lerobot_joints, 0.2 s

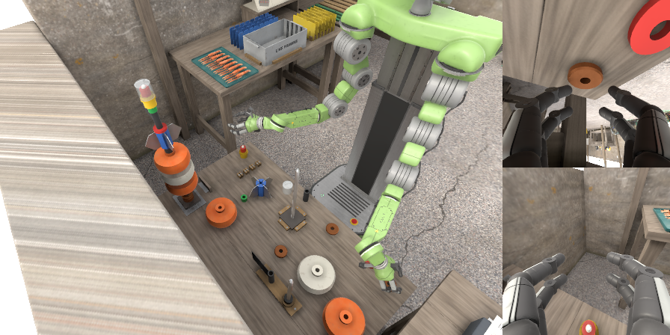R joints 17 -24 43 78 103 61 -41, 505 -507 242, 43 -85 -30, -89 -45 -1, 62, tips 18 -39 146, 18 39 146, -18 39 147, -18 -39 147. L joints 18 25 9 44 -1 -107 50, 469 479 48, -31 51 -81, -86 -51 1, 53, tips 18 40 147, 18 -29 145, -18 -29 145, -18 29 145. Torso joints 630. Base. Camera 1093 457 1235, -36 -52 -77, -78 62 -6
{"right_j1.pos": 17.1, "right_j2.pos": -23.8, "right_j3.pos": 43.0, "right_j4.pos": 78.2, "right_j5.pos": 103.1, "right_j6.pos": 60.6, "right_j7.pos": -40.8, "right_grip.pos": 49, "right_thumb_x.pos": 18.4, "right_thumb_y.pos": -38.9, "right_thumb_z.pos": 146.3, "right_index_x.pos": 18.4, "right_index_y.pos": 38.6, "right_index_z.pos": 146.3, "right_middle_x.pos": -18.4, "right_middle_y.pos": 39.1, "right_middle_z.pos": 146.7, "right_ring_x.pos": -18.4, "right_ring_y.pos": -39.0, "right_ring_z.pos": 146.7, "left_j1.pos": 18.3, "left_j2.pos": 25.4, "left_j3.pos": 9.2, "left_j4.pos": 44.1, "left_j5.pos": -1.0, "left_j6.pos": -107.3, "left_j7.pos": 50.3, "left_grip.pos": 42, "left_thumb_x.pos": 18.4, "left_thumb_y.pos": 40.1, "left_thumb_z.pos": 146.9, "left_index_x.pos": 18.4, "left_index_y.pos": -28.6, "left_index_z.pos": 145.0, "left_middle_x.pos": -18.4, "left_middle_y.pos": -28.6, "left_middle_z.pos": 145.0, "left_ring_x.pos": -18.4, "left_ring_y.pos": 28.6, "left_ring_z.pos": 145.0, "t1.pos": 630.0, "forward.pos": 0.0, "left.pos": 0.0, "turn_left.pos": 0.0}

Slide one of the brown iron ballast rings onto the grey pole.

{"right_j1.pos": 17.1, "right_j2.pos": -23.7, "right_j3.pos": 43.3, "right_j4.pos": 77.9, "right_j5.pos": 102.9, "right_j6.pos": 61.1, "right_j7.pos": -40.9, "right_grip.pos": 49, "right_thumb_x.pos": 18.4, "right_thumb_y.pos": -38.6, "right_thumb_z.pos": 146.3, "right_index_x.pos": 18.4, "right_index_y.pos": 39.0, "right_index_z.pos": 146.3, "right_middle_x.pos": -18.4, "right_middle_y.pos": 38.9, "right_middle_z.pos": 146.7, "right_ring_x.pos": -18.4, "right_ring_y.pos": -40.0, "right_ring_z.pos": 146.7, "left_j1.pos": 18.4, "left_j2.pos": 24.8, "left_j3.pos": 9.2, "left_j4.pos": 44.7, "left_j5.pos": -1.8, "left_j6.pos": -106.0, "left_j7.pos": 49.2, "left_grip.pos": 57, "left_thumb_x.pos": 18.4, "left_thumb_y.pos": 43.8, "left_thumb_z.pos": 146.4, "left_index_x.pos": 18.4, "left_index_y.pos": -43.7, "left_index_z.pos": 146.1, "left_middle_x.pos": -18.4, "left_middle_y.pos": -43.7, "left_middle_z.pos": 146.1, "left_ring_x.pos": -18.4, "left_ring_y.pos": 44.2, "left_ring_z.pos": 146.1, "t1.pos": 630.6, "forward.pos": -0.1, "left.pos": 0.0, "turn_left.pos": 0.0}
